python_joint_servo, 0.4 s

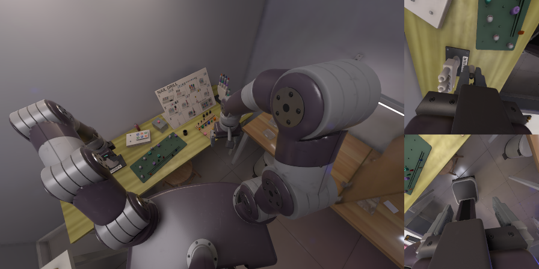R joints -9 -3 19 127 0 36 9, 316 -149 1115, 0 0 -100, 0 -100 0, 94. L joints 34 44 19 92 0 25 -94, 402 423 933, 0 0 -100, -86 -50 0, 15. Torso joints 812. Base. Camera 11 -9 1675, 54 -8 -84, -14 -99 0
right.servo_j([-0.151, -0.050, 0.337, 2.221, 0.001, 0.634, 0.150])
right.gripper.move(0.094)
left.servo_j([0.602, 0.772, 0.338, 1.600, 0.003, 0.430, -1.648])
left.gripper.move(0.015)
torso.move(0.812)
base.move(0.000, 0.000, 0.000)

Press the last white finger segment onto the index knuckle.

right.servo_j([-0.151, -0.049, 0.337, 2.220, 0.000, 0.634, 0.151])
left.servo_j([0.734, 0.783, 0.207, 1.441, -0.005, 0.713, -1.773])
left.gripper.move(0.000)
